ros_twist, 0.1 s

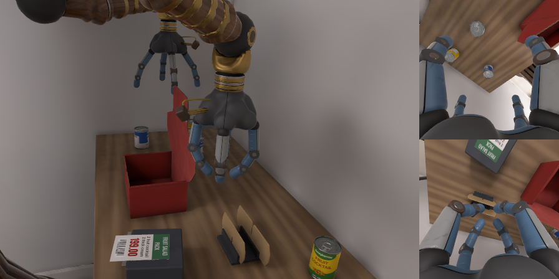R 654 -347 213, -1 0 -100, 43 90 0, 35, tips 0 -28 179, 27 0 178, 0 27 178, -27 0 178. L 645 207 285, 0 0 -100, 0 -100 0, 195, tips 0 110 179, 110 0 179, 0 -110 179, -110 0 179. Base. Camera 416 -928 532, 31 88 -37, 95 -31 6

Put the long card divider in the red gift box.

right_twist: {linear: {x: 0.081, y: -0.041, z: -0.186}, angular: {x: -0.03, y: 0.06, z: -0.67}}
right_gripper: {position: 0.036}
right_thumb: {thumb_x: 0.000, thumb_y: 0.000, thumb_z: 0.000}
right_index: {index_x: 0.000, index_y: 0.000, index_z: 0.000}
right_middle: {middle_x: 0.000, middle_y: 0.000, middle_z: 0.000}
right_ring: {ring_x: 0.000, ring_y: 0.000, ring_z: 0.000}
left_twist: {linear: {x: 0.000, y: 0.000, z: 0.000}, angular: {x: 0.00, y: 0.00, z: 0.00}}
left_gripper: {position: 0.195}
left_thumb: {thumb_x: 0.000, thumb_y: 0.000, thumb_z: 0.000}
left_index: {index_x: 0.000, index_y: 0.000, index_z: 0.000}
left_middle: {middle_x: 0.000, middle_y: 0.000, middle_z: 0.000}
left_ring: {ring_x: 0.000, ring_y: 0.000, ring_z: 0.000}
cmd_vel: {linear: {x: 0.000, y: 0.000}, angular: {z: 0.00}}
